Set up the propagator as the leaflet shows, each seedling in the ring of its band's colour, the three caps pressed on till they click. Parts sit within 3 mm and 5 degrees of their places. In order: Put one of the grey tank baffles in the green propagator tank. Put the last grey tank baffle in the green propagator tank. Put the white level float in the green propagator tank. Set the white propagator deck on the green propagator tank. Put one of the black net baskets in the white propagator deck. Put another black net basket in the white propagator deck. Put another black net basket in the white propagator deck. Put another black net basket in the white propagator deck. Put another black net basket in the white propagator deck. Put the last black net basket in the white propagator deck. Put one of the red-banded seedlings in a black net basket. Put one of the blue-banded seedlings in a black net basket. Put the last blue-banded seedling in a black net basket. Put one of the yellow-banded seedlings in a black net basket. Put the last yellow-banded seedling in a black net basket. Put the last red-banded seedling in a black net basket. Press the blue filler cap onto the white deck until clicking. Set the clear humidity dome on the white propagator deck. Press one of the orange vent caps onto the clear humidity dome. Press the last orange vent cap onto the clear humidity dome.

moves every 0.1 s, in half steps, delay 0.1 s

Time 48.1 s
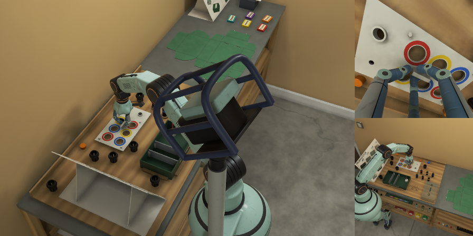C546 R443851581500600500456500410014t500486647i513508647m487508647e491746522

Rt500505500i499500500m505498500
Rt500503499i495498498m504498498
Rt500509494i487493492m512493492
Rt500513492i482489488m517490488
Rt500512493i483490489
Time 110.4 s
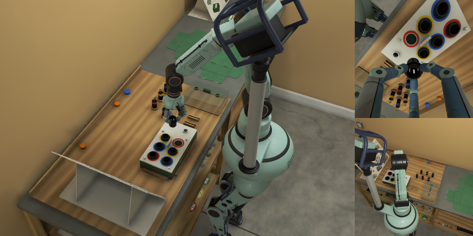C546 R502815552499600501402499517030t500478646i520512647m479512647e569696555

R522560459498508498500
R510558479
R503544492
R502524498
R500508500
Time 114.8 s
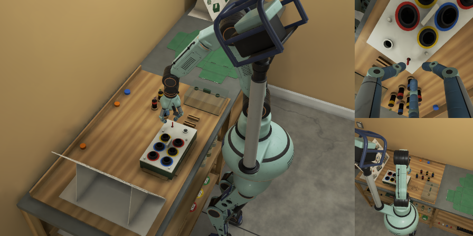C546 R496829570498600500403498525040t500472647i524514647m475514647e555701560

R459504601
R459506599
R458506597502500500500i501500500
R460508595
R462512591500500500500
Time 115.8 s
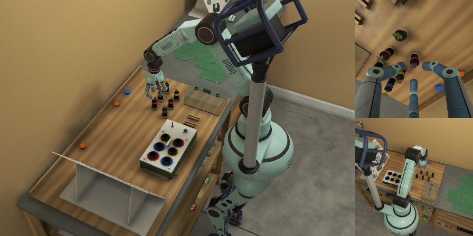C546 R478833614500600499403500524041t500472647i525514647m475514647e537715581

hold
R500514498
R498530498
R498542500
R498546500t500501500i498499500m501499500
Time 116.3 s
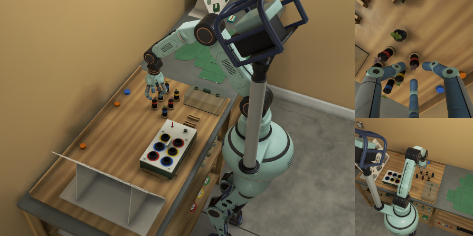C546 R478836614500600500403500524041t500472647i525514647m475514647e536717581

R500540498t500504499i494497498m506497498
R500528498t500501500i499499500m501500500
R500514500t500504499i495497498m505497498
Rt500500501i501501501m499501501
hold
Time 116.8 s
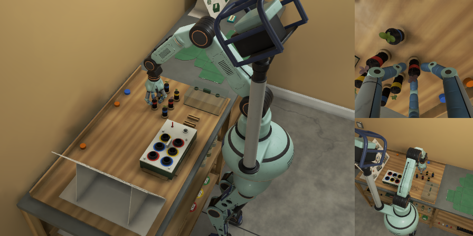C546 R478845614500600500403500524033t500475646i521512646m479512646e532721583

Rt500504500i497499501m502499501
Rt500506500i496498500m504498500
Rt500506500i495497500m504497500
Rt500505500i495497500m504497500
Rt500505500i496497500m504497500
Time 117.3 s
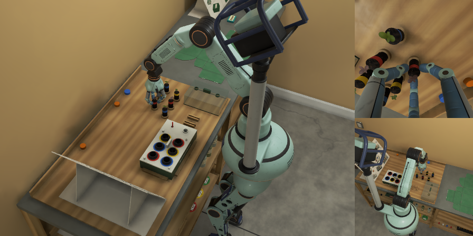C546 R478845614500600500403500524025t500480647i518511647m482511647e532721583

Rt500501499i498499499m501499499
Rt500505498i494496497m506497497
Rt500508496i489494494m510494495
Rt500511495i487492493m513493493
Rm512493494
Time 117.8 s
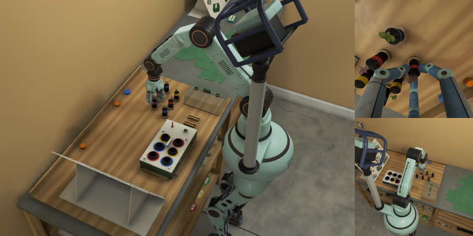C546 R478845614500600500403500524021t500482647i516510647m483510646e532721583

Rt500509496
hold
hold
R500484500
R500466498
R500462486
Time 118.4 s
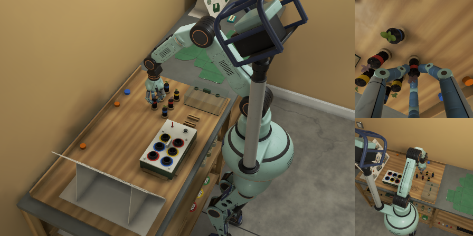C546 R478843614500600500403500524021t500482646i516509646m483509646e533720583

R501468470
R501468439
R502470411
R503474395
R502476391
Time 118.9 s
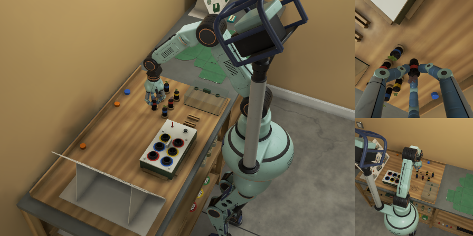C546 R478833595499600500403499524021t500482646i516509646m483509646e539711572

R502478391
R502478389
R502480389
R502482389
R502482389
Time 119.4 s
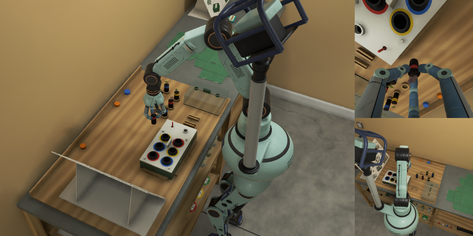C546 R479828568499600501403499524021t500482646i516509646m483509646e543707561

R504482389
R502482389
R502486389
R502490391
R501492399
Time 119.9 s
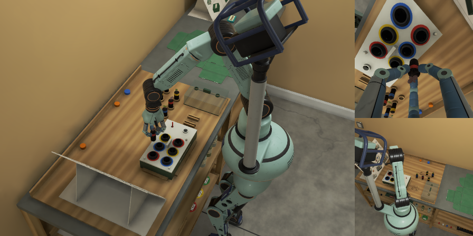C546 R480823538499600501403499524021t500482646i516509646m483509646e546705550

R499500422
R501508450
R501506474
R499502492
hold
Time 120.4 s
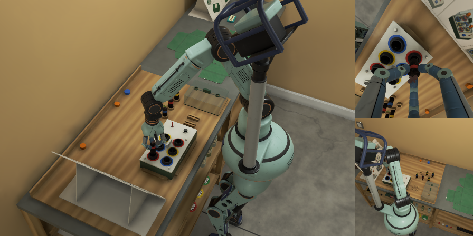C546 R480824522500600501403500524021t500482646i516509646m483509646e544706543

hold
R498512502
R496524502
R498530500
R500532500
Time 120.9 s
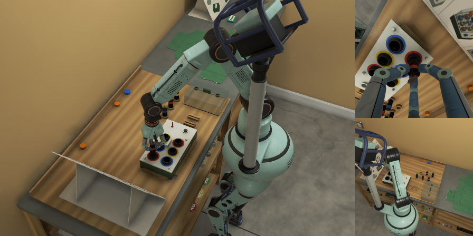C546 R479827522500600500403500524021t500482646i516509646m483509646e542707542

R502538500
R502542500
R502536500
R500526500
R502514500
